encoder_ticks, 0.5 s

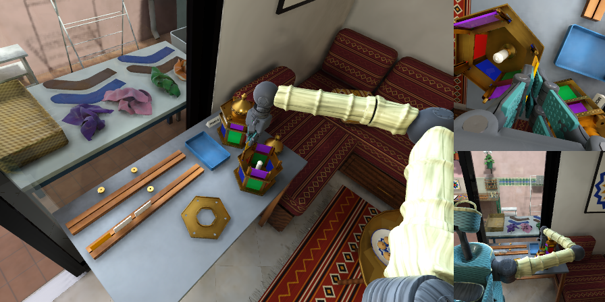R joints 101 74 69 105 -90 -79 -66, 667 -505 211, 0 -1 -100, 99 12 0, 2. Torso joints 766. Base. Camera 278 83 948, 42 -48 -77, -63 -76 13
3196,2892,2833,3248,1022,1145,1297,2,766,0,0,2048

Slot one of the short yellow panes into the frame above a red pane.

3189,2891,2825,3246,1017,1159,1298,0,766,0,0,2048
